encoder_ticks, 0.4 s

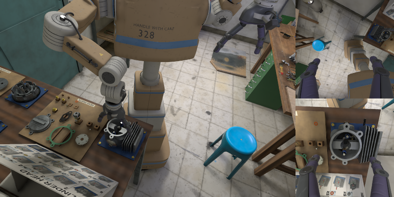R joints 96 20 -113 90 -70 6 96, 407 -203 120, -1 -1 -100, 45 89 -2, 126, tips 0 -74 146, 0 74 147. L joints 164 10 -140 93 -64 70 -115, 345 221 485, 0 0 -100, 0 -100 0, 126, tips 0 75 146, 0 -74 147. Torso joints 633. Base. Camera 841 -165 790, -66 14 -74, 9 99 10
3143,2280,759,3075,1256,2112,3144,126,0,-74,146,0,74,147,3917,2165,451,3106,1323,2844,738,126,0,75,146,0,-74,147,633,0,0,2048

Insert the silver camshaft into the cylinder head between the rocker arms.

3178,2384,743,3200,1261,2091,3308,97,0,-57,146,0,54,146,3916,2167,453,3109,1323,2841,741,126,0,75,146,0,-74,147,634,0,0,2048
